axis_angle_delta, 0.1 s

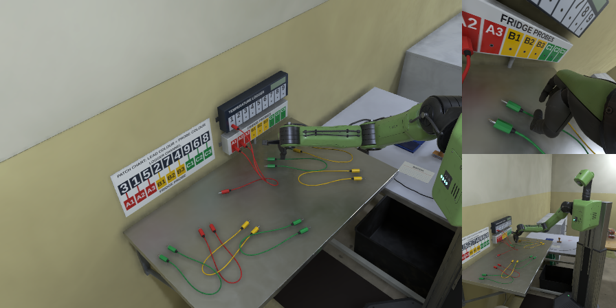R 427 -543 32, 2 -11 -99, -20 -97 11, 9, tips 17 30 106, 18 64 108, 7 44 74, -10 40 66. Base. Camera 651 602 1030, -2 -76 -65, -99 9 -8

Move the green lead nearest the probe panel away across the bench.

position: 0.7 -0.1 -2.5; rotation: 0.81 -0.56 0.20 1.9; gripper: 0.9; thumb: 0.0 0.0 0.0; index: -0.1 0.0 -0.1; middle: 0.0 0.0 -0.1; ring: 0.0 0.0 0.0
base: 0.0 0.0 0.0
